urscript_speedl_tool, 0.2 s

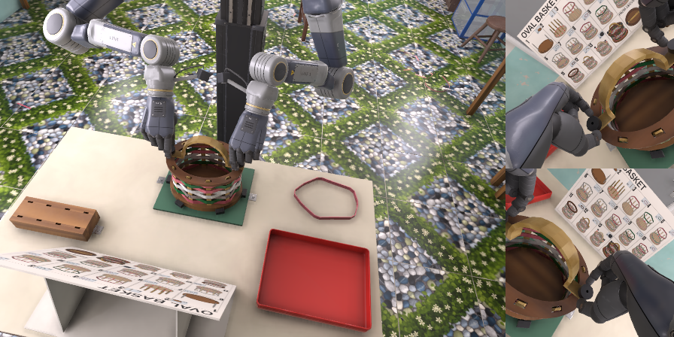R -165 660 595, 1 100 0, -1 0 -100, 15, tips 17 26 124, 16 67 125, 7 45 63, -10 43 56, -22 42 51. L 16 659 563, 0 100 0, 36 0 93, 15, tips 15 -27 123, 15 -67 125, 7 -45 63, -10 -43 56, -22 -42 51. Base. Camera 813, 6 77 63, 100 -7 0

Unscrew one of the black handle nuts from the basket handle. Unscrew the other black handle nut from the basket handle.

speedl(in_tool([-0.001, 0.005, -0.003, -0.01, 0.01, 1.97]), a=5) # right
rq_move(219) # right
set_thumb([-0.007, 0.007, 0.000]) # right
set_index([-0.003, -0.011, 0.000]) # right
set_middle([0.000, -0.005, 0.037]) # right
set_ring([0.001, -0.007, 0.034]) # right
set_little([0.000, -0.010, 0.026]) # right
speedl(in_tool([-0.001, 0.000, 0.006, -0.02, 0.00, 1.96]), a=5) # left
rq_move(255) # left
set_thumb([0.005, -0.029, -0.003]) # left
set_index([0.005, 0.027, -0.005]) # left
set_middle([0.000, 0.003, 0.016]) # left
set_ring([0.001, 0.006, 0.012]) # left
set_little([0.002, 0.005, 0.012]) # left
set_base([0.000, 0.000, 0.00])
